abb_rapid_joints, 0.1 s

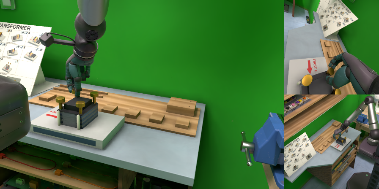R joints 39 48 41 117 38 5 -100, 484 67 108, 0 0 -100, 65 76 0, 31, tips 15 24 124, 24 69 125, 6 70 125, -10 40 66, -21 39 59. Torso joints 828. Base. Camera -103 -341 361, 89 29 -34, 33 -94 6
MoveAbsJ [38.6,47.7,40.8,117.3,38.3,5.1,-100.3], vmax, fine, tool0;
g_MoveTo 30.6;
Set_thumb [15.0,23.9,124.1];
Set_index [23.6,69.2,125.2];
Set_middle [6.4,69.7,125.4];
Set_ring [-9.5,40.2,65.8];
Set_little [-21.1,38.9,59.4];
Set_torso [827.5];
Set_base [0.0,0.0,0.0];

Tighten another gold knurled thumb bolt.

MoveAbsJ [32.7,50.0,33.6,104.0,21.9,34.7,-110.3], vmax, fine, tool0;
Set_thumb [15.1,23.5,124.4];
Set_index [23.7,69.7,125.1];
Set_middle [6.4,69.6,125.4];
Set_ring [-9.6,40.3,65.7];
Set_little [-20.8,39.0,59.0];
Set_base [0.2,0.0,0.0];
